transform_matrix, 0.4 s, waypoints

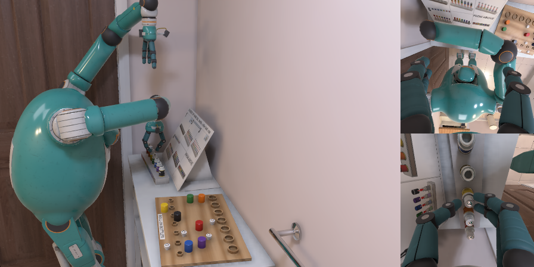R 380 147 88, -7 0 -100, -100 0 7, 21, tips 0 -19 145, 12 18 146, -12 20 146. L 339 -4 529, 0 0 -100, 0 -100 0, 126, tips 0 75 145, 12 -74 147, -12 -74 147. Base. Camera 29 -1487 723, 32 89 -32, 94 -33 3
right matrix: 0.005 -0.998 -0.069 0.380 -1.000 -0.005 0.001 0.147 -0.002 0.069 -0.998 0.088; gripper: 0.021; thumb: 0.000 -0.019 0.145; index: 0.012 0.018 0.146; middle: -0.012 0.020 0.146
left matrix: 1.000 -0.001 0.004 0.339 -0.001 -1.000 0.000 -0.004 0.004 0.000 -1.000 0.529; gripper: 0.126; thumb: 0.000 0.075 0.145; index: 0.012 -0.074 0.147; middle: -0.012 -0.074 0.147
base: 0.000 0.000 0.000

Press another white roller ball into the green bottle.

right matrix: 0.004 -0.998 -0.069 0.383 -1.000 -0.005 0.002 0.084 -0.002 0.069 -0.998 0.109; gripper: 0.026; thumb: 0.000 -0.021 0.145; index: 0.012 0.021 0.146; middle: -0.012 0.021 0.147
left matrix: 1.000 -0.001 0.003 0.340 -0.001 -1.000 0.000 -0.004 0.003 0.000 -1.000 0.528
